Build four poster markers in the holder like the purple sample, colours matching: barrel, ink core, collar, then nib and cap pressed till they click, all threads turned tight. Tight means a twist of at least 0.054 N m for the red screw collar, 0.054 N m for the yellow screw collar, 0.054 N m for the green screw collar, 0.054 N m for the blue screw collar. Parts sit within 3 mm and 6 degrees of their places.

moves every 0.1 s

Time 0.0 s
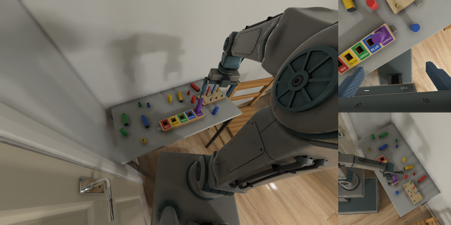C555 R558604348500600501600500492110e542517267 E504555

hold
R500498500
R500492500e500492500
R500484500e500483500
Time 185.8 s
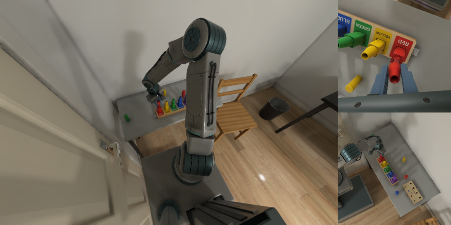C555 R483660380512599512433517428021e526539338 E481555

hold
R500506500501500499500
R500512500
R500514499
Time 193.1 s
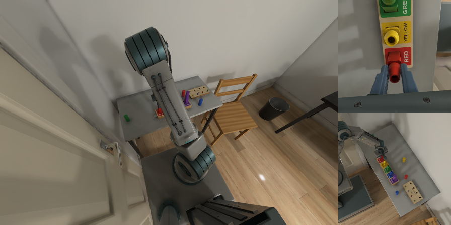C555 R483667380499600501530501404021e486541326 E481555

R500500501500561499500
R500500501501561500500
R501500501501562500500
R501500500501562500500
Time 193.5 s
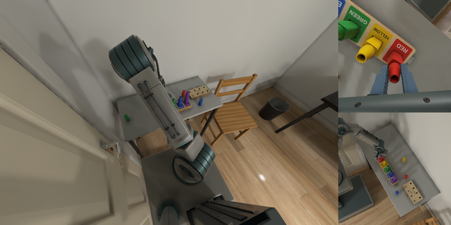C555 R483667380499600500455500411021e476544322 E481555

R501500501501558499500
R500500501501538499500
hold
hold
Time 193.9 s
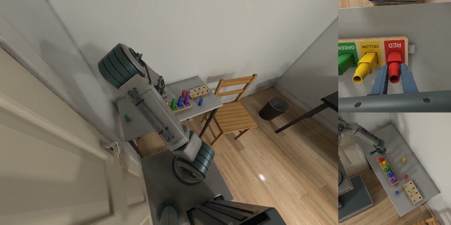C555 R483667380499600501409500458021e470548319 E481555

R501500500
R501500500501500500510
hold
R501499500500496500500
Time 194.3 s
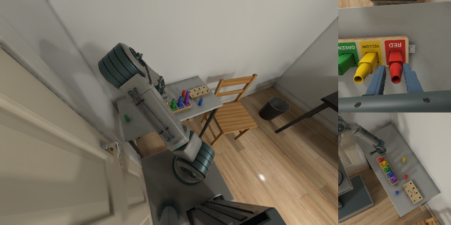C555 R483667380499600501409500458031e470547319 E481555

R500499500499475499500
R500500500500453499500
R500500500500440500500
R500500500500438500500
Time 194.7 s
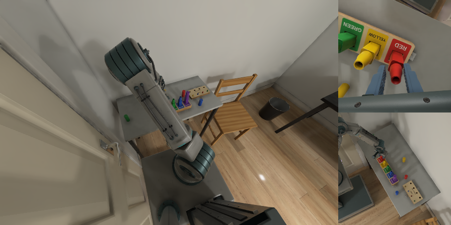C555 R483667380499600501445501417031e476544322 E481555

R500500500500438500500
R499500500499438500500
R500500500499438500500
R500500500500438500500
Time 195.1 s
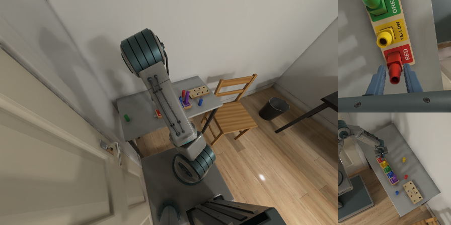C555 R483667380499600501519501402031e486541325 E481555

R500500499500438500500
R500500499500438500500
R500500500500438500500
R500500500500438500500
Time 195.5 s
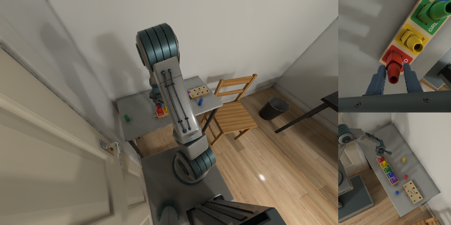C555 R483667380499600501593501463031e495539329 E481555

R499500500500438500500
R499500500500438500500
R500500500500438500500
R500500500500438500500
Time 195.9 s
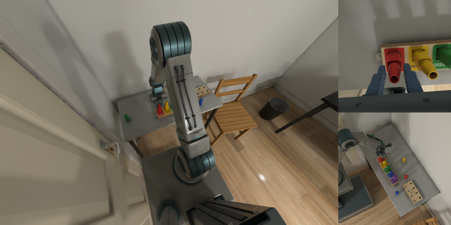C555 R483667380499600501587500550031e503538332 E481555

R500500500501438500500
R500500500501438500500
R500500500500438500500
R500500500500439500500
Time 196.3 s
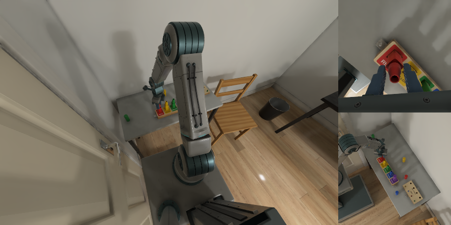C555 R483667380499600501516499599031e512539336 E481555

R500500500501439500500
R500500499501438500500
R500500500501438500500
R500500501500438500500
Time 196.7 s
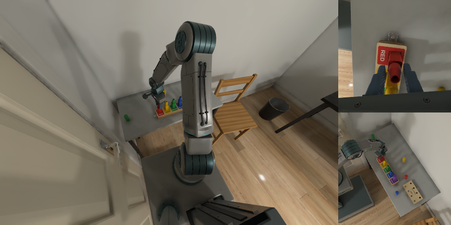C555 R483667380499600501434498575031e521541339 E481555

R500500500500438500500
R499500500501438500500e518507508
R499500500501438500500
R499500500501438500500
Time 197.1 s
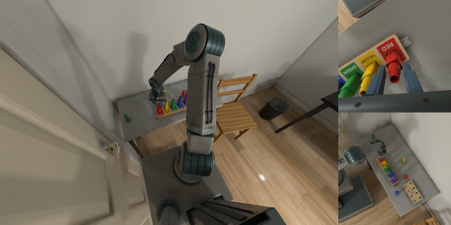C555 R483668380499600501400499495031e529544343 E481555

R500500500501438500500
R501500500501442500500
R500500500501463500500
R500500500500486500500
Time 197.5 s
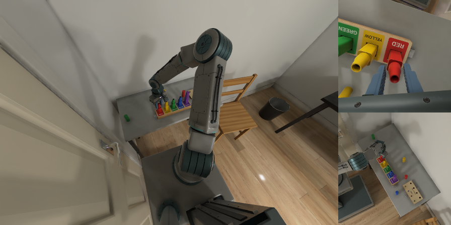C556 R483668380499600501431501428031e537549346 E481555

hold
hold
R500500500500500500486
R501501499500504500500
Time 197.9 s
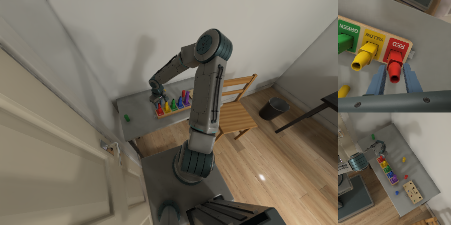C555 R483668380499600501432500427021e538549346 E481555

R501501499500525500500
R501502499499548500500
R500502500499560500500
R500502499499562500500
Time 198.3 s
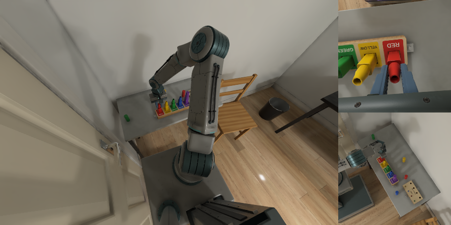C555 R483668380499600501404500473021e532546344 E481555

R500502499499562500500
R500502499499563500500
R500502500499563500500
R500502500499563500500
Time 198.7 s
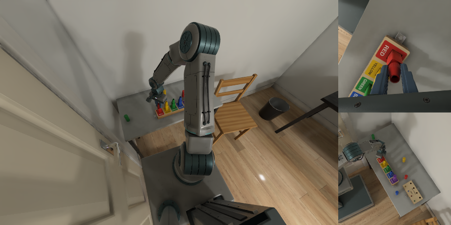C555 R483668380500600501418499558021e522542340 E481555

R500502500499563500500
R500502499500563500500
R501502499500563500500
R501502499499563500500
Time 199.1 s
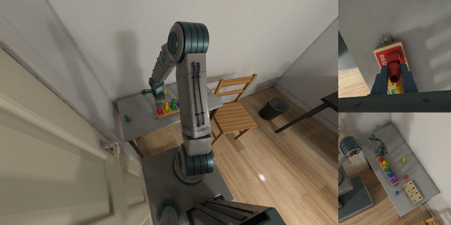C555 R483668380499600502494498600021e513539337 E481555

R501502500499563500500
R500502500499562500500
R500502500500562500500
R501502500500563500500
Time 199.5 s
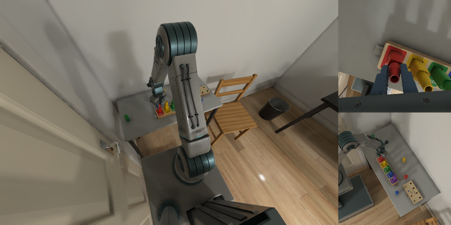C555 R483668380499600501573500568021e505539333 E481555

R501502500500563500500
R501502500500563500500
R501502500500563500500
R501502500500563500500
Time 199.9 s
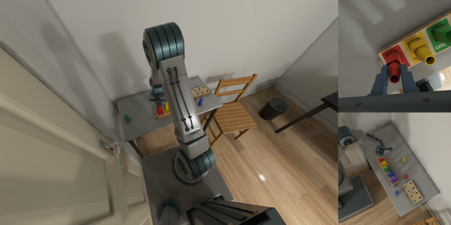C555 R483668380499600501600501497021e497539330 E481555

R501502500500563500500
R501502500500563500500
R501502500500563500500
R501502500500563500500
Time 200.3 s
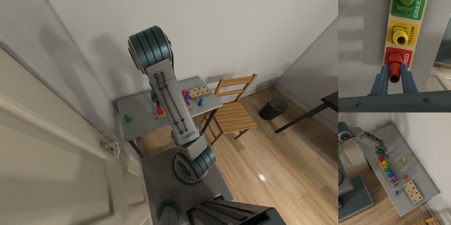C555 R483668380499600501551502414021e488540327 E481555

R501502500500563500500
R501502500500563500500
R501502500500563500500
R501502500500562500500
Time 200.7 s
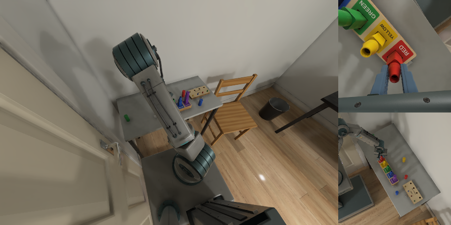C555 R483668380499600501465500406021e478543323 E481555

R501502500500562500500
R501502501501559499500
R501502501501539499500
hold
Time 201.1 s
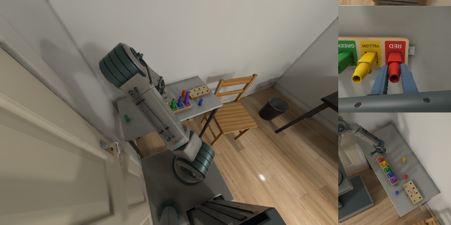C555 R483668380499600501410499456021e470548320 E481555

hold
hold
R501500501501500499510
R501500501501496499500
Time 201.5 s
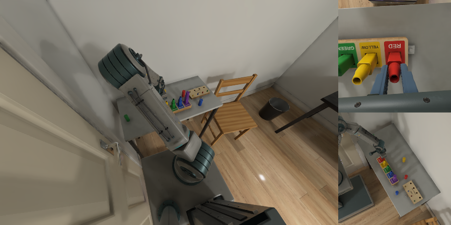C555 R483668380499600501409499458021e470548320 E481555

R501500500500476500500
R501500500500453500500
R501499500500441500500
R500500500500438500500
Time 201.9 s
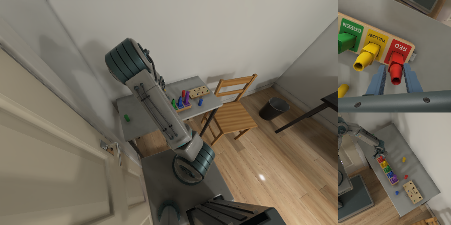C556 R483668380499600501444501417031e476544322 E481555

R499500500500438499500
R500500500500438499500
R500500500499438500500
R500500500499438500500
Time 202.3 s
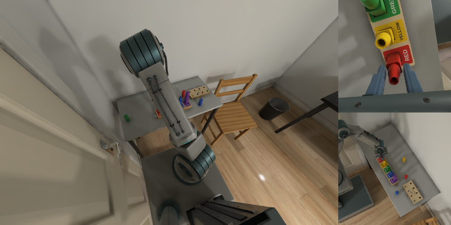C555 R483668380500600501519501402031e485541326 E481555

R500500500500438500500
R500500500500438500500
R500500500500438500500
R500500500500438500500
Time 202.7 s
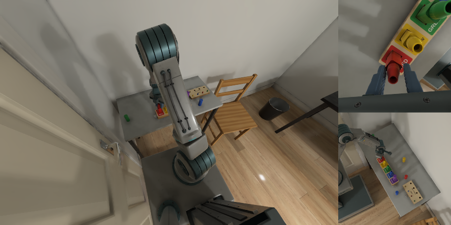C555 R483668380499600501593501463031e494539329 E481555

R499500500500438500500
R500500500500438500500
R500500500500438500500
R500500500500438500500
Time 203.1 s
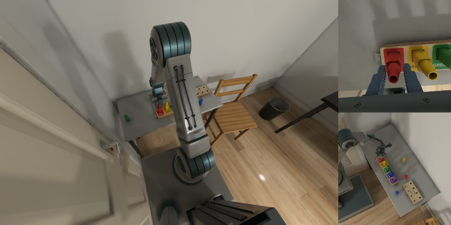C556 R483668380499600501587500549031e503539333 E481555

R500500499500438499500
R500500500500438500500
R499500500500438500500
R500500500501438500500
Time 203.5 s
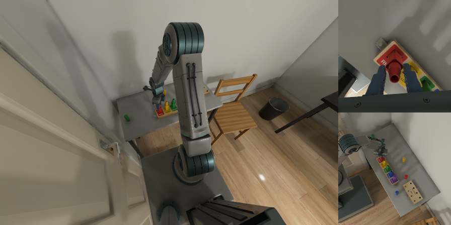C555 R483668380499600501527500596031e512539336 E481555

R500500500501438500500
R500500500500438500500
R500500500500439500500
R499500500501439500500e518506507
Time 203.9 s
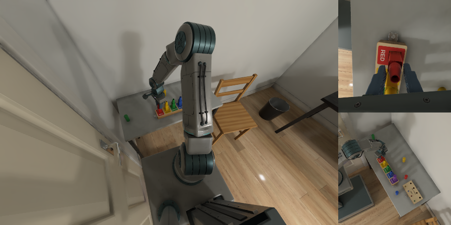C556 R483668380500600501434499575031e521541340 E481555

R499500499501438500500
R500500500501438500500
R501500500500438500500
R500500500500438500500
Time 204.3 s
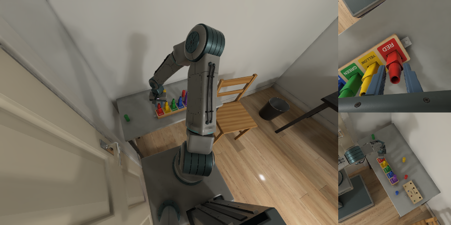C555 R483668380500600501400500496031e529545343 E481555

R499500500501438500500
R500500500501442500500
R500500500500463500500
R500500500500485500500
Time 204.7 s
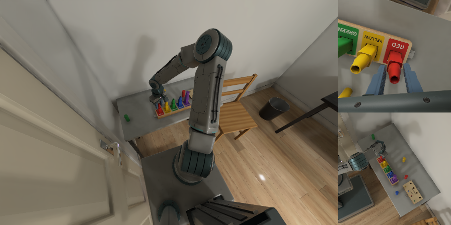C556 R483668380500600501430500428031e537549347 E481555

hold
hold
R500500500500501500486
hold
